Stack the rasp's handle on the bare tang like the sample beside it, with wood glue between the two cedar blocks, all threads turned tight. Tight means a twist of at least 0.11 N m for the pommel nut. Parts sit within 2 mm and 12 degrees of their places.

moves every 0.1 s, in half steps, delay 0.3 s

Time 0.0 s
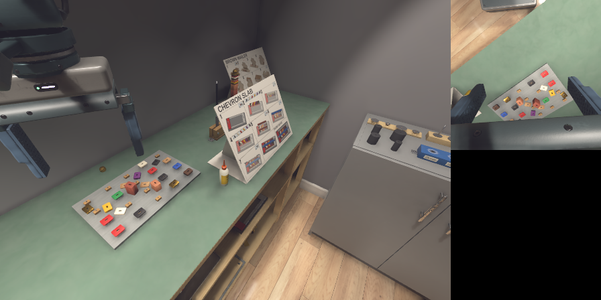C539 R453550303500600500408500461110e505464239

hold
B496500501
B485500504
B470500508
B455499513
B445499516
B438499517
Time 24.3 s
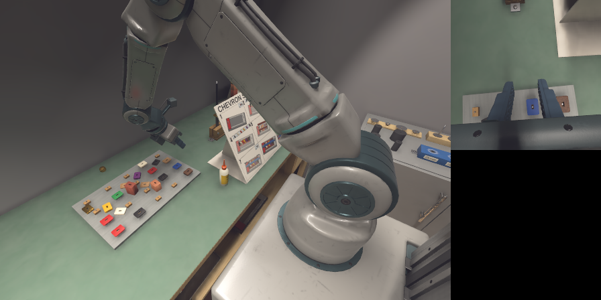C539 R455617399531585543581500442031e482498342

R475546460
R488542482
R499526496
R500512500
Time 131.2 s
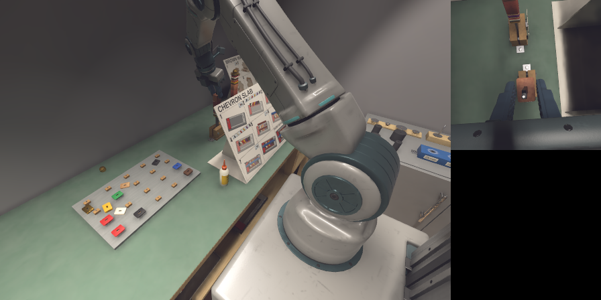C539 R490591455525592532580499440032e496498360

R462488456500498500500
R447494444
R435510434498494502500
R427526433495488503500
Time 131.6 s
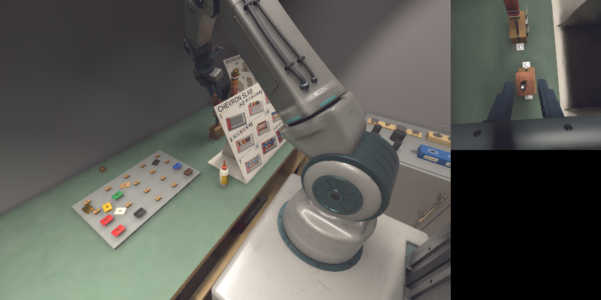C539 R488590451525592532580499440031e495495357

R424538435495486503500
R424548435495484503500e466510471
R422554435495484503500
R422556437494484503500
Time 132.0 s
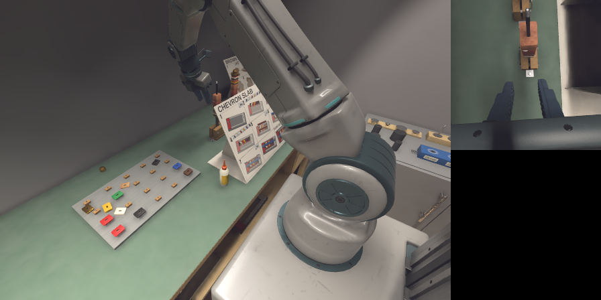C539 R476592440522592532582500443031e492494351

R424556439494484503500
R424556439494482503500
R422554437495482503500
R422554437496482501500
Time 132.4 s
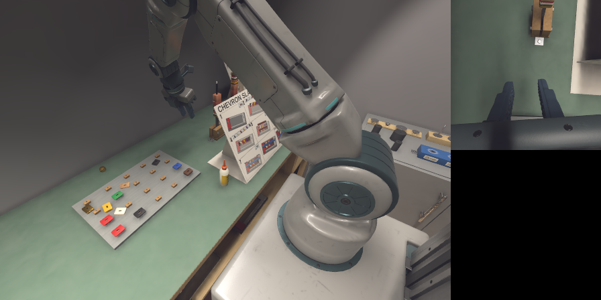C539 R460602426517594531588500453031e485496345

R424556437494484501500
R427560441494486503500e464540485
R440566451495488503500
R455566461498488502500
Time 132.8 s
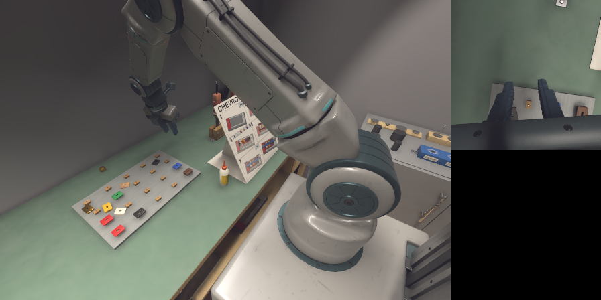C539 R443615412512595529594499466031e477504341

R475558478
R489542492
R498522500
R500508500
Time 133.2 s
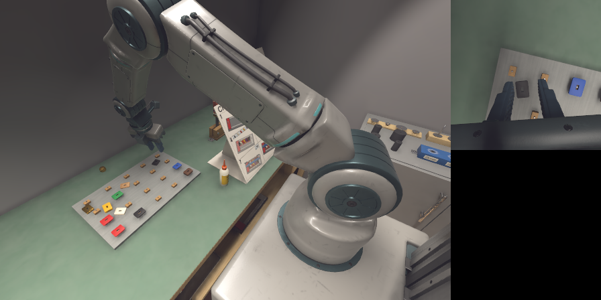C539 R432626403508596527596499473031e471510340

R500500500
hold
R500502500
R498512500
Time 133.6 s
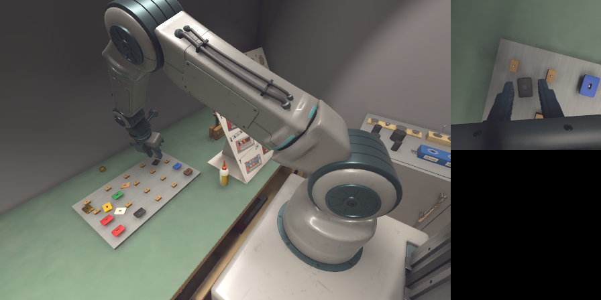C539 R431632402508596527596499474031e469514340

R496524499
R496528499
R498524500500500502500
R500516500
R502510500
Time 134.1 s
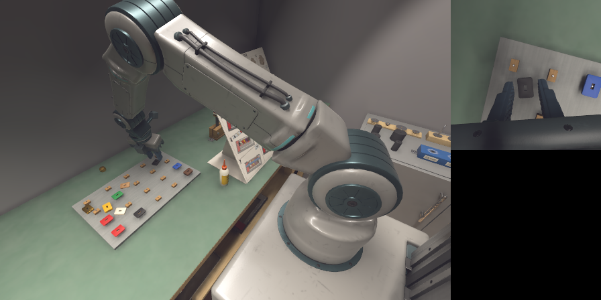C539 R430635402508596527597499474031e468517341

R500506500
R500502500
hold
R500500500500500500484
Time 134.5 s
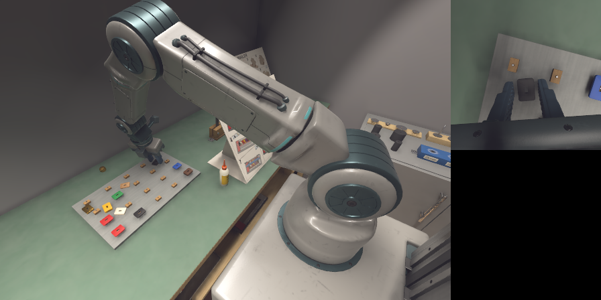C539 R430638402507596527597500474031e468518341

hold
hold
hold
hold
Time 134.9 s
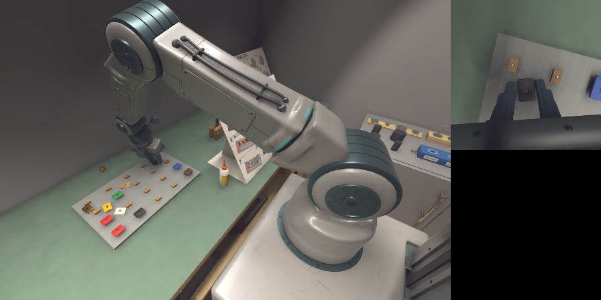C539 R430639402507596527597500474022e468519341

R500500500500500500490
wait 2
R502484500
R504462503
R512436512500502500500
R527420522500504500500
R543414536500508500500e538442503
R556416546500510500500
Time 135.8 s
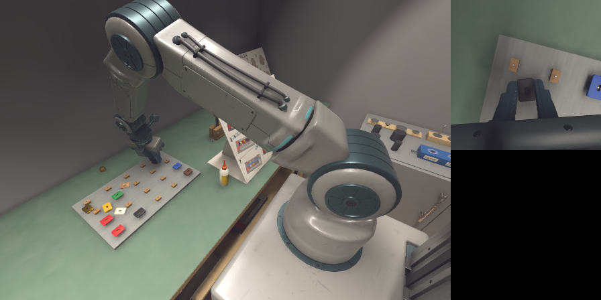C539 R430635402507596527597500474022e469516341

R563424553498512500500
R567430558498514498500
R569432558500514500500
R569432558500514500500
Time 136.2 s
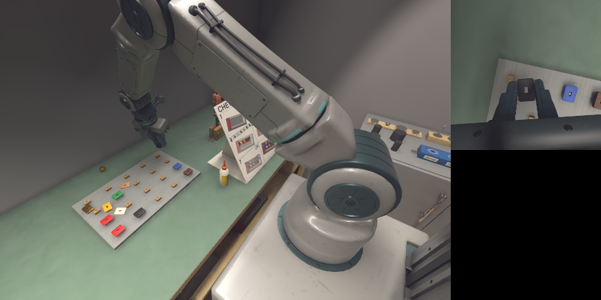C539 R440617410508596526595501469022e479502343

R569432558500514500500
R568432560500516500500e536476515
R569432558500516500500
R569432556500514500500
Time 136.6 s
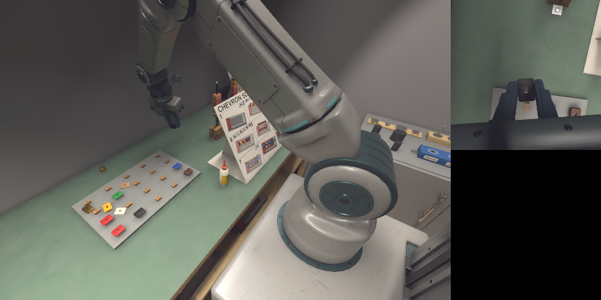C539 R452605420510596525592500460022e486496347

R569432558500514500500
R569432558500514500500
R567432558500514498500
R567434556500512498500
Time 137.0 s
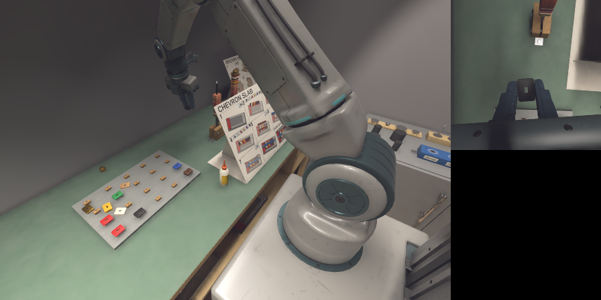C539 R467589434513596523587500450022e496491351

R561442553500510500500
R552456544502508500500
R534480529
R518502517500502500500
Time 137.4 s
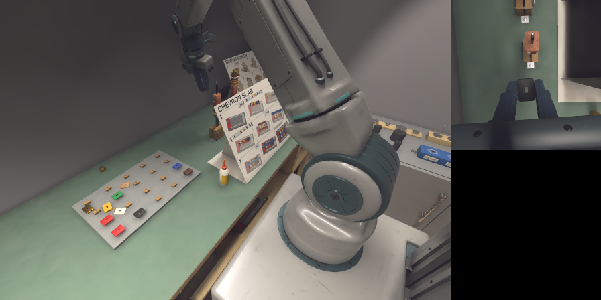C539 R479577444516596522582500443022e501489355

R507510507
hold
hold
hold
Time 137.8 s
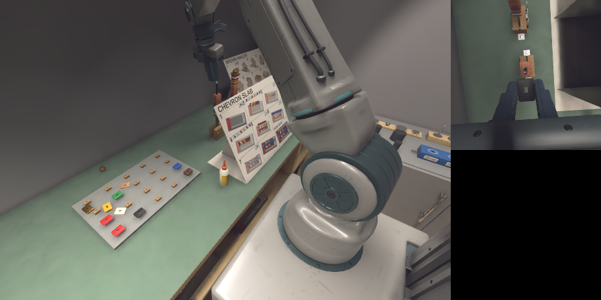C539 R487572451516596522580500440022e505490359

R507500509
R513502520
R515506520
R510510516
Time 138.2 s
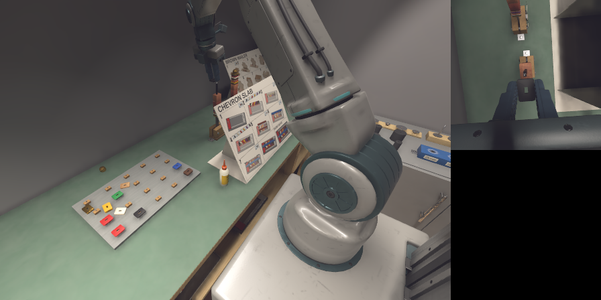C539 R487572451516596522580500440022e505490359

R507512507e491508505
R504514503e490506501
R500518500e494506501
R500518500
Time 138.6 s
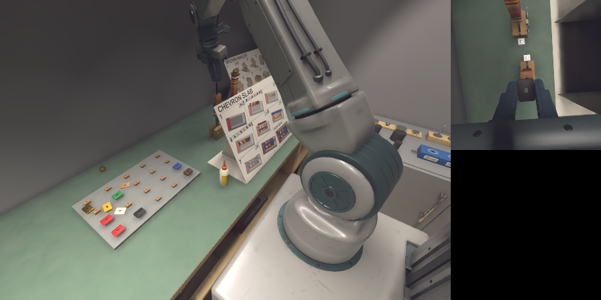C539 R490574455516596522580500440022e505492362

R500512500
hold
hold
R500506500
